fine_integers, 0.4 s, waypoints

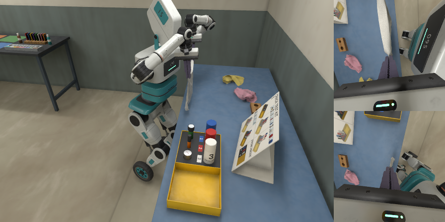R 346 -147 296, 5 15 -99, -93 -35 -10, 2. L 256 90 296, 13 -8 -99, -93 -36 -10, 2. Base. Camera 886 -1249 888, -44 70 -57, 85 53 -1
34618,-14744,29615,-24668,16882,589,229,25557,8999,29591,-25714,17663,-2394,246,0,0,0

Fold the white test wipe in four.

33223,-15009,31183,-24672,16880,593,424,24172,8753,31213,-25698,17679,-2455,560,-3,-3,0
